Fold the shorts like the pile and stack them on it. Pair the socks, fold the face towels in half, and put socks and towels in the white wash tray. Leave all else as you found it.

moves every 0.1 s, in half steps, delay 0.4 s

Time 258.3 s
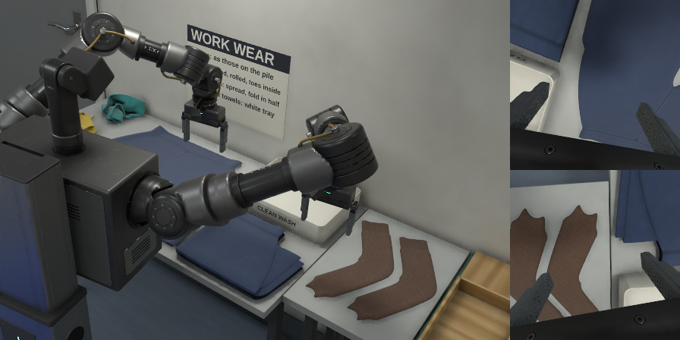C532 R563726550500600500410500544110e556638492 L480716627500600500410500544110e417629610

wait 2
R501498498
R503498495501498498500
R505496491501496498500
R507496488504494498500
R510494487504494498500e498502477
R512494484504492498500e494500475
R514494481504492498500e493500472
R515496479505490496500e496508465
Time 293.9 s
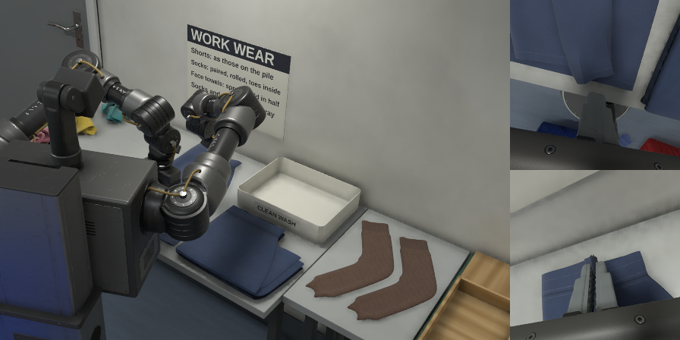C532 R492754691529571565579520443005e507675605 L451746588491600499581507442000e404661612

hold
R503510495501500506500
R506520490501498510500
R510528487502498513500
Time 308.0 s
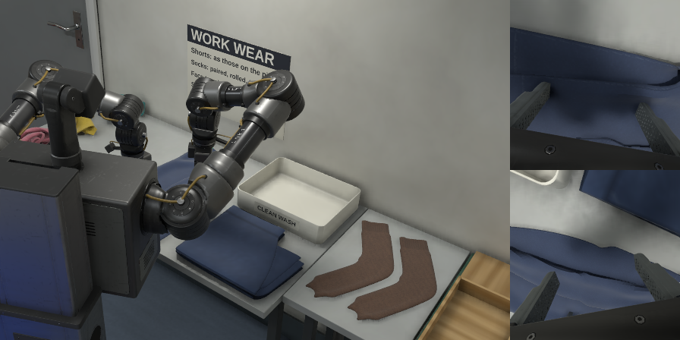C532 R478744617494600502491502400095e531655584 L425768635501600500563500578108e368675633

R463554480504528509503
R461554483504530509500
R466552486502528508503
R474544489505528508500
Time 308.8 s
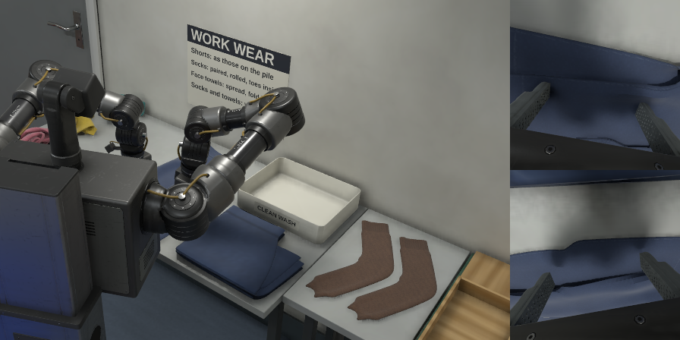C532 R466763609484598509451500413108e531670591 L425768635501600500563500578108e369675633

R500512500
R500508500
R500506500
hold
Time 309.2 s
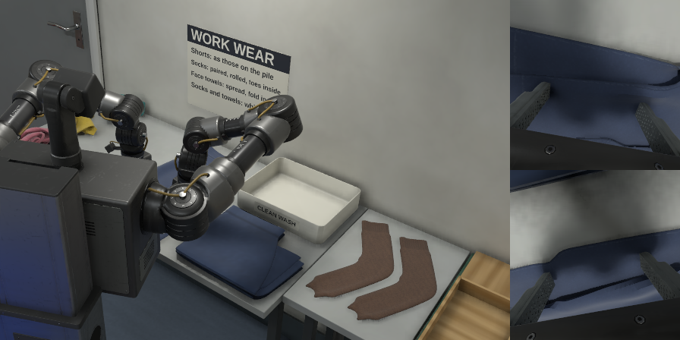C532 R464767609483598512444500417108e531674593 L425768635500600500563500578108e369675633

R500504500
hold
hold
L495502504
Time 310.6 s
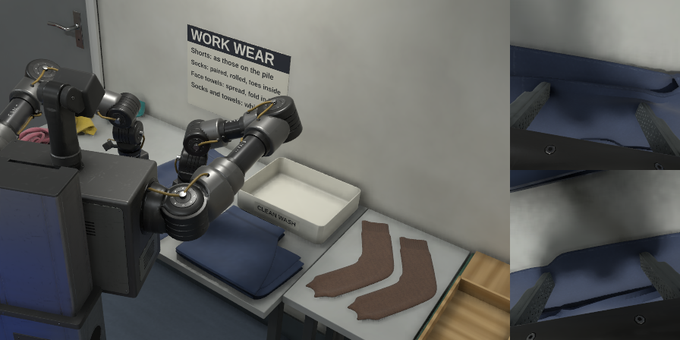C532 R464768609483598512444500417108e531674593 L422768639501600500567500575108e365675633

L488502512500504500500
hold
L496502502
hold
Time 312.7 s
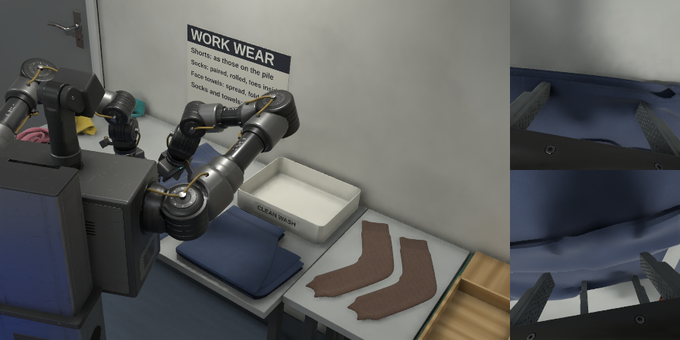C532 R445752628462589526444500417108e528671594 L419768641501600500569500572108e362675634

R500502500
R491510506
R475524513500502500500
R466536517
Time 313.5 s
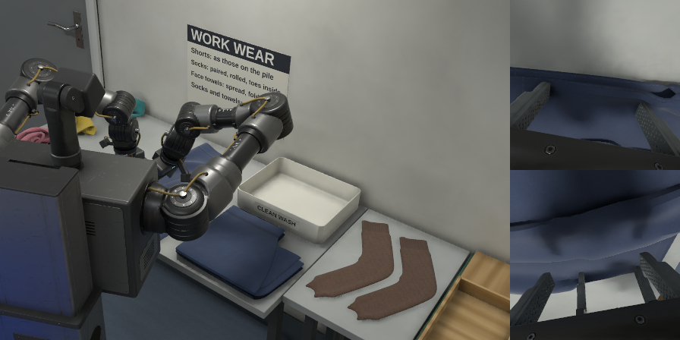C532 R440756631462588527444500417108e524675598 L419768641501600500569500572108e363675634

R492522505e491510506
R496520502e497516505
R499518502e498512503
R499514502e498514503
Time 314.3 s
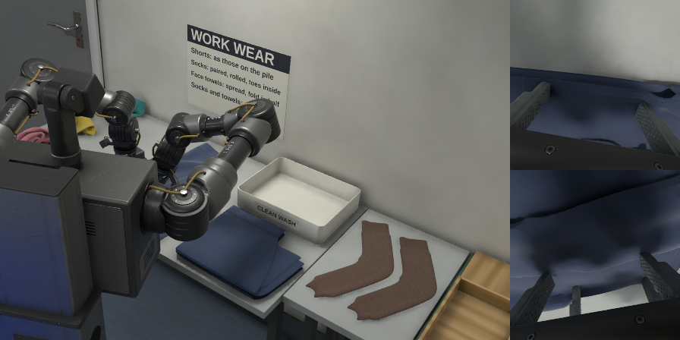C532 R435766634462588527442500419108e518681602 L419768641501600500569500572108e362675634

R509502494
R511502493
R512500491498500499500
R513500490
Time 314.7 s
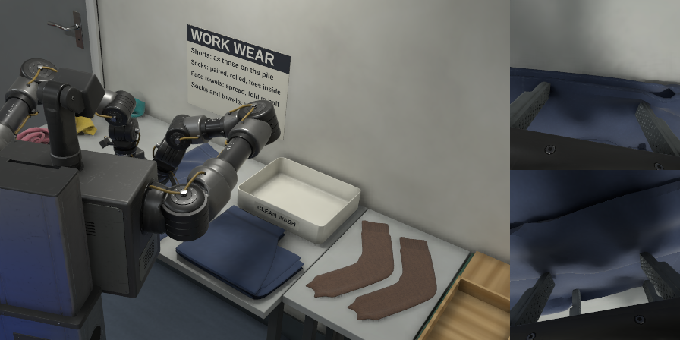C532 R436766633462588528442500419108e518682602 L419768641501600500569500572108e362675634

R515502491499500497500
R518502490498500496500
R517502487
R519500484
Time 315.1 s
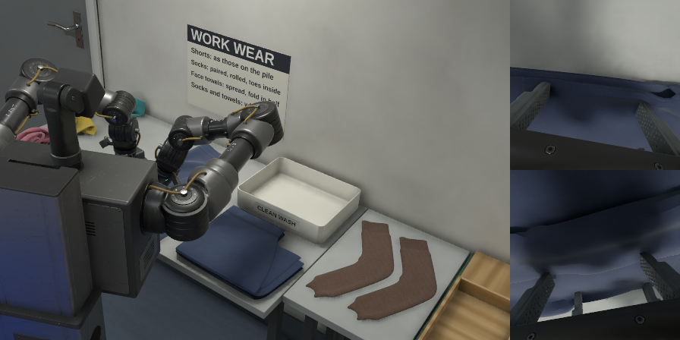C532 R438766631462589527442500419108e520682601 L419768641501600500569500572108e362675634

R522502483499500497500
R524502484498500496500
R524502484
R526502481497500498500
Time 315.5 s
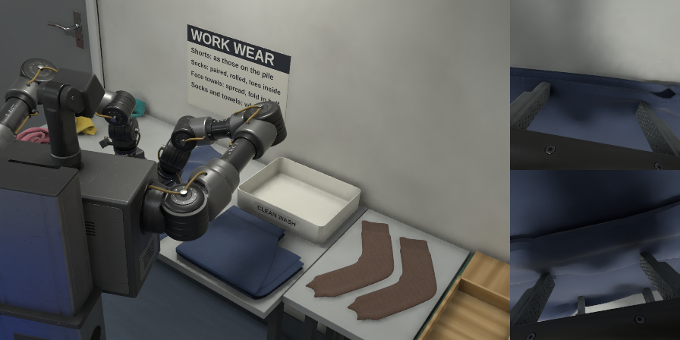C532 R442766629464589526442500419108e523682600 L419768641501600500569500572108e362675634

R529502480498500496500
R530502478498500496500e521488485
R530502478
R525500482
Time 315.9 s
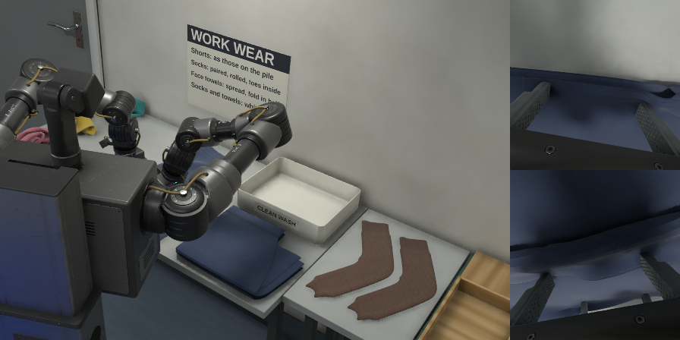C532 R446766626465590525441500419108e527681597 L419768641501600500569500572108e362675634

R513500490498500499500
hold
R499502502
hold
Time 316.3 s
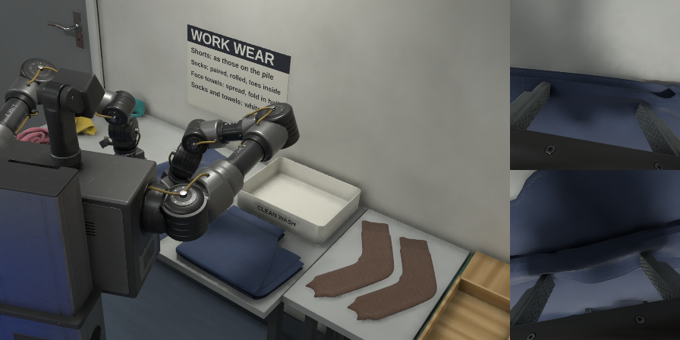C532 R452766621466591524441500419108e531680594 L419768641501600500569500572108e362675634

hold
hold
R509500494499500497500
R517502487
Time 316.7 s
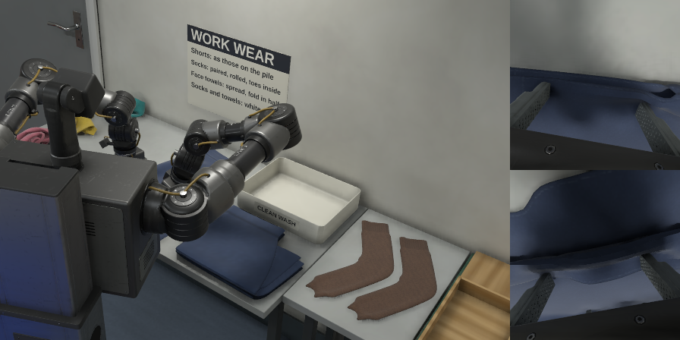C532 R453766621467591524441500419108e532680594 L419768641501600500569500572108e362675634

R522502483499500497500
R522502483498500499500
R521500485497500498500
R521502485498500496500
R520502487498500496500
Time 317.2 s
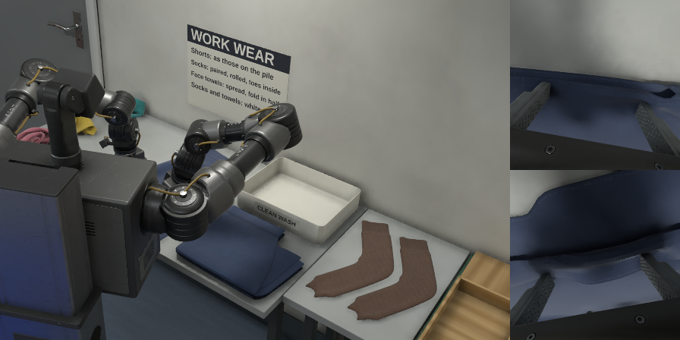C532 R455767619468592524441500419108e533679592 L419768641501600500569500572108e362675634

R520502487498500496500
R519502488
R517500487497500498500
R517500487
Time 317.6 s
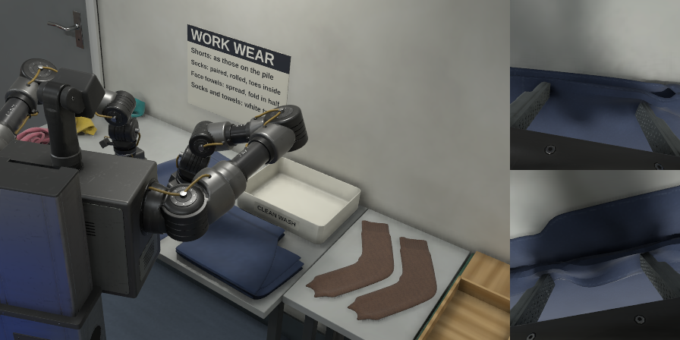C532 R459767617469592523442500419108e536679590 L419768641501600500569500572108e362675634

R516500489
R516502489499500497500
R516502489
R515502491
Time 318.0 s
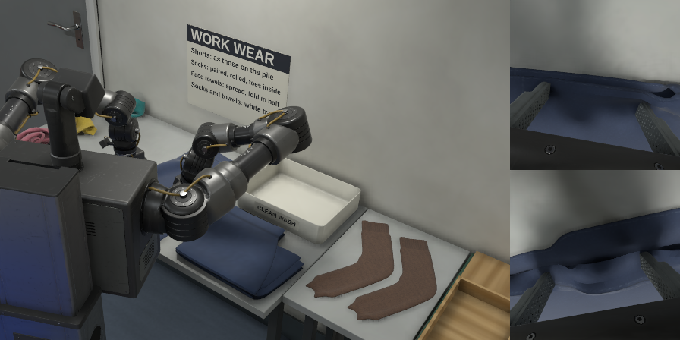C532 R463767614471593521441500419108e539678588 L419768641501600500569500572108e362675634

R513502490498500499500e511494490
R513502490
R513500490
R515500491
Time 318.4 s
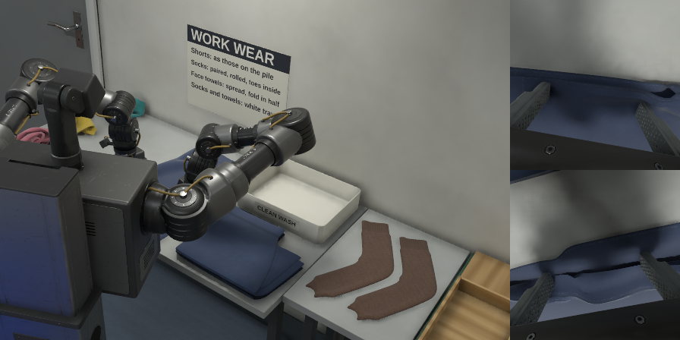C532 R466767612472594521441500419108e541678586 L419768641501600500569500572108e362675634

R515500491
R513500490
R512498491498500499496
R516488493495500492500
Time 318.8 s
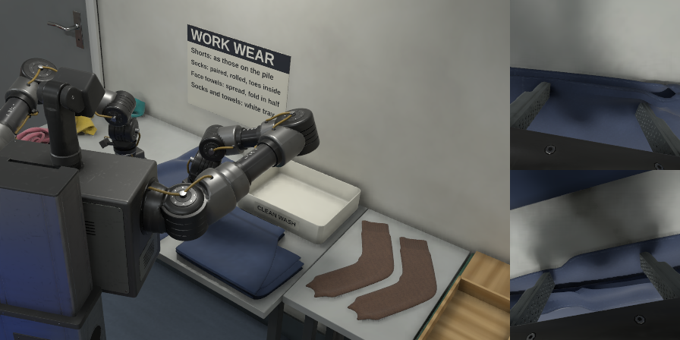C532 R469767610472594520441500419108e543678583 L419768641501600500569500572108e363675634

R518472497489500484492
R519450500487500480500
R517440503487500480500
R512456503490500487500
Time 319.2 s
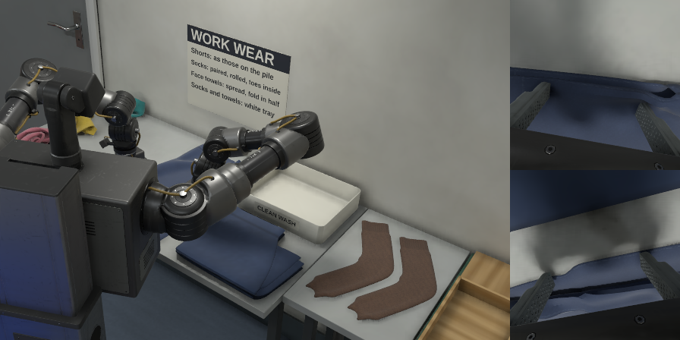C532 R472766608474595519441500419104e545677581 L419768641500600500569500572108e363675634

hold
R502498501
hold
hold
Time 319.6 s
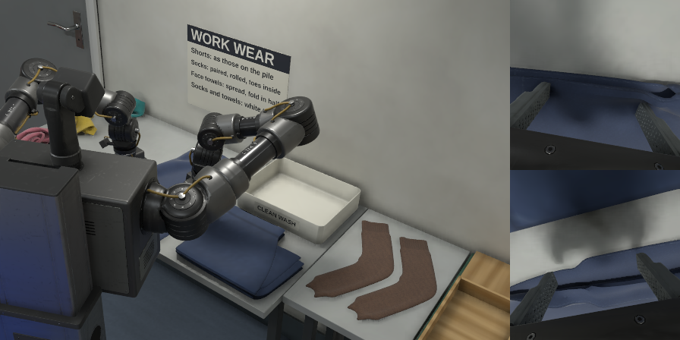C532 R475757608486598511442501419100e539665583 L419768641501600500569500572108e363675634

R465500518498500499503e462490528
R430500537498500496504e425486557
R412500547e405488566
R416500545498500496504e410494558 L497504501500500500500
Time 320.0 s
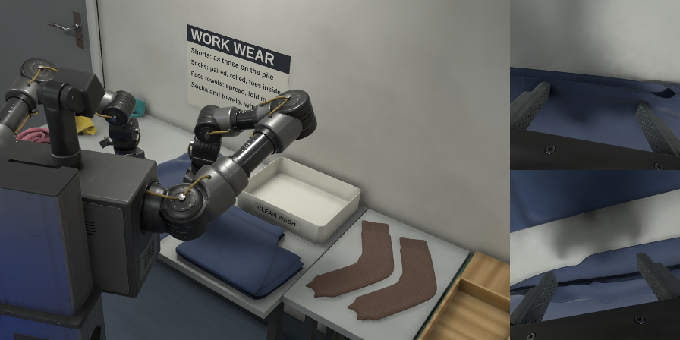C532 R475756608486599510442500419100e539665583 L419768641501600500569500572108e363675634

R429502539498500496500e421494545
R436500536498500496500
R445500532498500496500
R452502529498500496500
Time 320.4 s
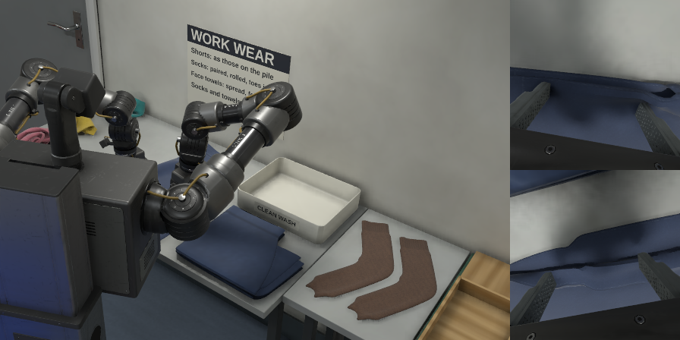C532 R461756615488599508442500419106e523663594 L419768641501600500569500572108e363675634

R463514526
R468524525
R474536519
R479540515
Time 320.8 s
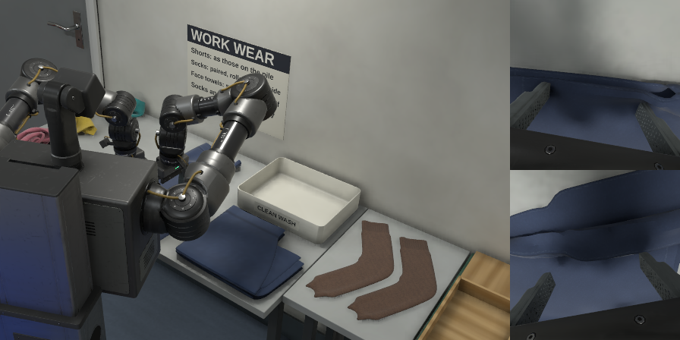C532 R450757622491599506441500419106e509662601 L419768641500600500569500572108e363675634

R488538509
R495528504
R499522502
R500514500
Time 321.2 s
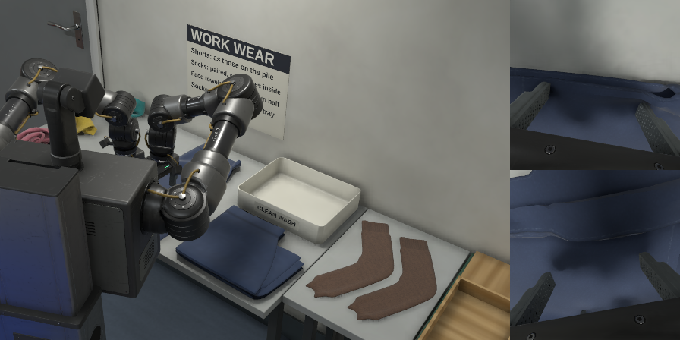C532 R445762625492599506442500419106e503668605 L419768641500600500569500572108e363675634

R508508495
R516502489
R524502484
R525502482
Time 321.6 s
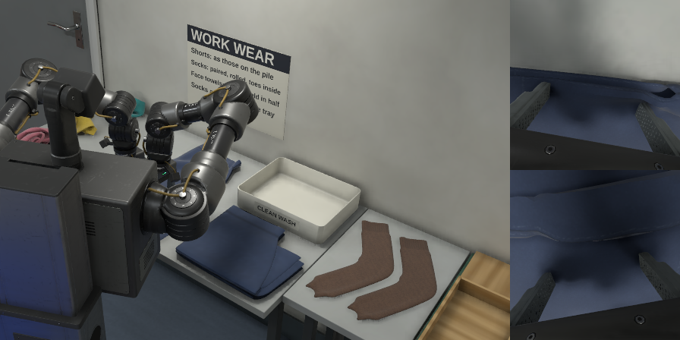C532 R443768626492599506442500419106e502671606 L419768641500600500569500572108e363675634

R526502481e525492490
R529500480
R531500479
R531500477
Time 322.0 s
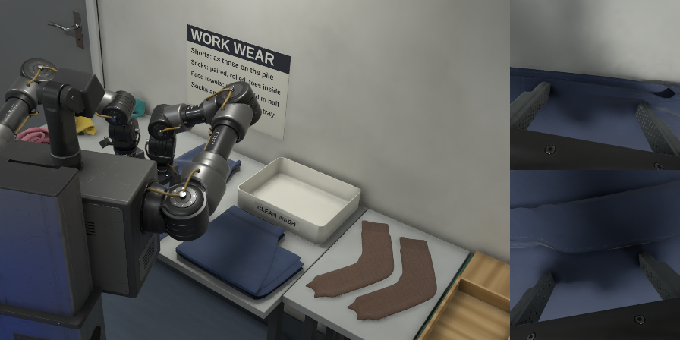C532 R447768624491599506441500419106e506671605 L419768641500600500569500572108e363675634

R532502475
R534502476
R534502476
R534500476
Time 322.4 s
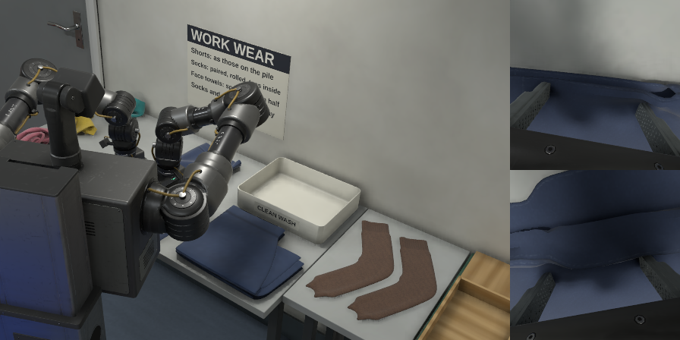C532 R453768620491599507441500419106e512670602 L419768641500600500569500572108e363675634

R534500476
R534502476
R534502476
R531502477e528494482
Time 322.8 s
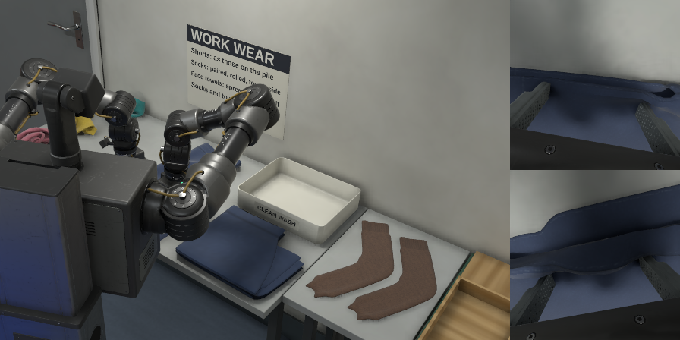C532 R459768615491599507442500419106e518670599 L419768641500600500569500572108e363675634

R530500478
R527500479
R526500481
R524500484
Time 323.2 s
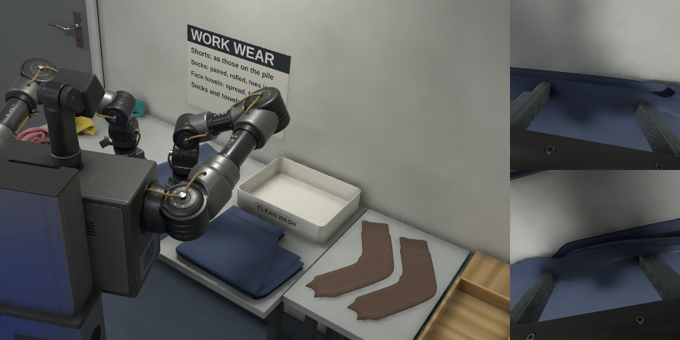C532 R466768610491599507441500419106e525670596 L419768641500600500569500572108e363675634

R520500487
R517500487
R515500491
R511498493
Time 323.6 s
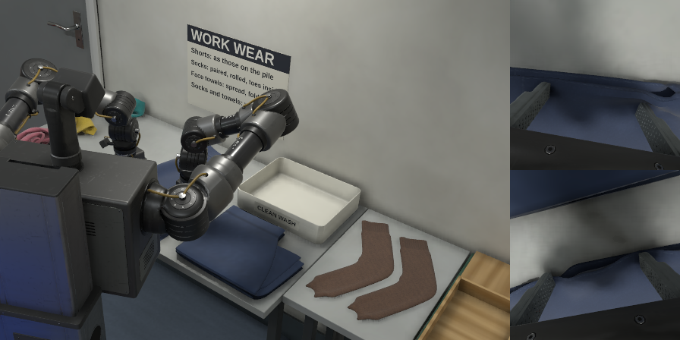C532 R471768607491599506441500419106e530670592 L419768641500600500569500572108e363675634

R511486497
R509468501
R510446506
R511438509
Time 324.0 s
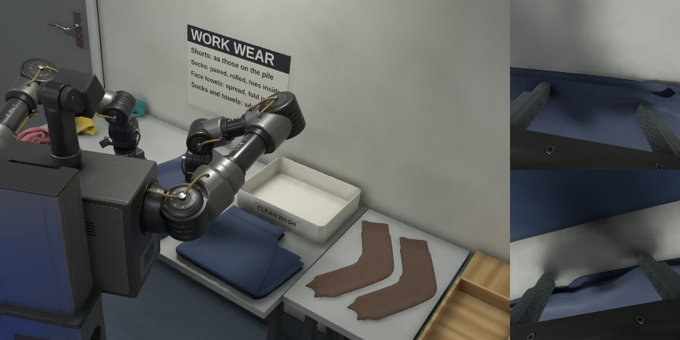C532 R474768604492599506442500419106e533670590 L419768641500600500569500572108e363675634

R507456507
hold
hold
hold
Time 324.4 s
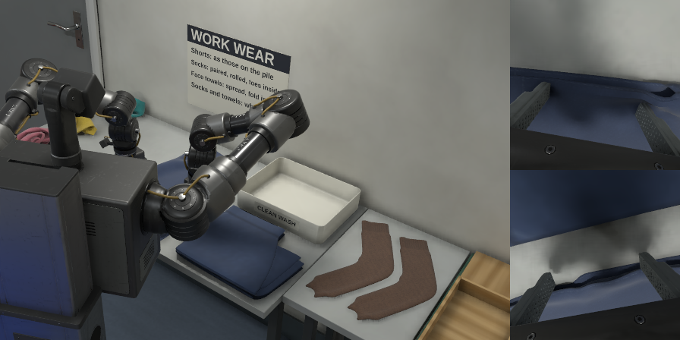C532 R476759605491599507441500419106e535664585 L419768641500600500569500572108e363675634

hold
R499496513498502499495 L501486503500500500495
R499494525496504495489e479486511 L504468505500498500490e503472495
R499494532495506492500 L508458510
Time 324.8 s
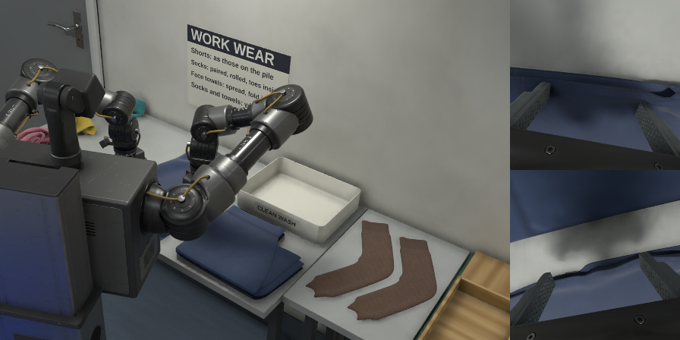C532 R477757605492599506441500419106e536662584 L419768641500600500569500572108e363675634

R500496531495506492494 L510462513500498500495
R499498532 L515470518500498500500
R499500532497504498494 L519476523500496500493
R499500532498504496500 L523482531
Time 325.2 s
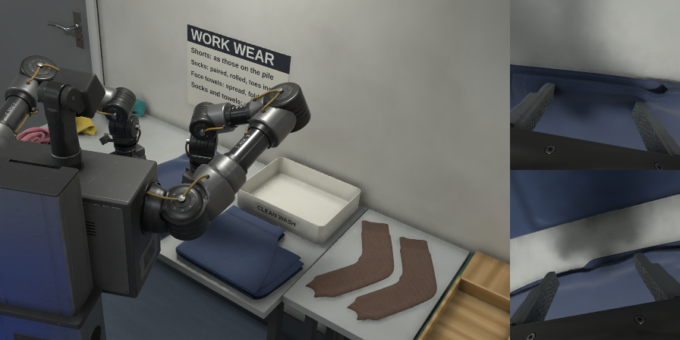C532 R477756610495600504439500421090e532660586 L419763642500600500568500573093e363671633

R499500532498504496495 L527484536500498500493
R496500533499504497500 L532486543500498500500
R496500533499504497494 L538488549500498500493
R496500533498504496500 L542492554500496500500
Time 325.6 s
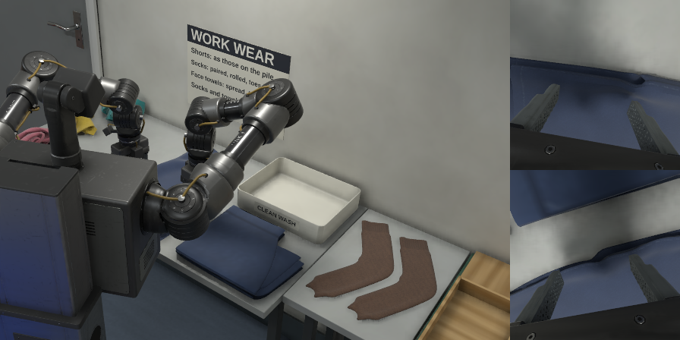C532 R477756615497600502437500422083e528660589 L423758646500600500567500574086e366668631

R496500530 L544494555
R497500520498502499500 L529496537
L514498516503500499500
hold
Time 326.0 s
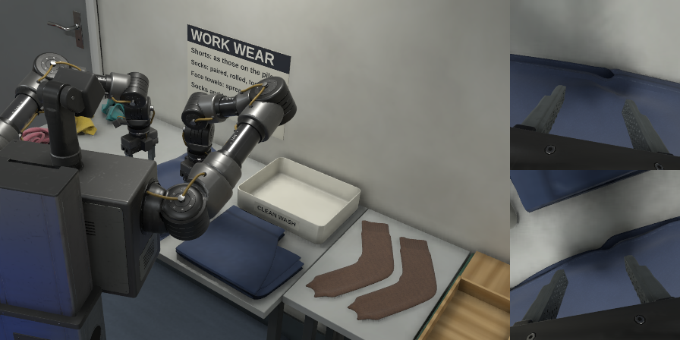C532 R476756622499600501435500424072e524661592 L430756656500600499566500575072e377669629

hold
hold
hold
L500500500
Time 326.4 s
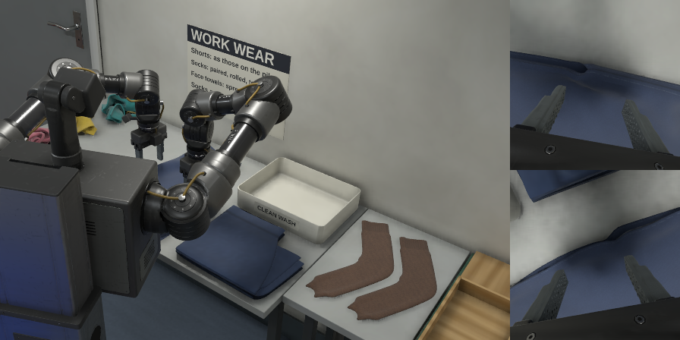C532 R475756624500600500435500424072e523661594 L434755661500600500565500576072e383670627

L499502502
hold
R499500502
hold
R500500500
